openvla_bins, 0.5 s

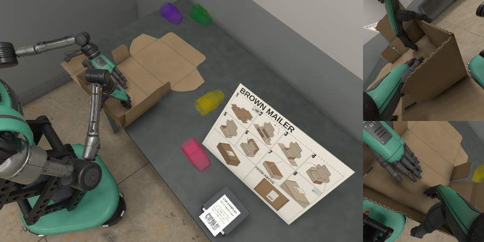R -287 -61 1090, -36 67 65, 68 -29 67, 96, tips 16 -9 123, 21 105 124, 4 107 125, -13 107 122, -28 105 102. L -338 -173 1227, 5 53 85, -72 -57 40, 30, tips 55 -104 74, 27 -144 96, 5 -155 100, -18 -145 97, -39 -121 88. Base. Camera 1794, 2 -49 -87

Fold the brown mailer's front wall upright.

119 134 125 128 128 128 254 128 128 128 128 128 128 128 128 128 128 128 128 128 128 128 119 134 124 128 128 128 40 128 128 128 128 128 128 128 128 128 128 128 128 128 128 128 141 128 128
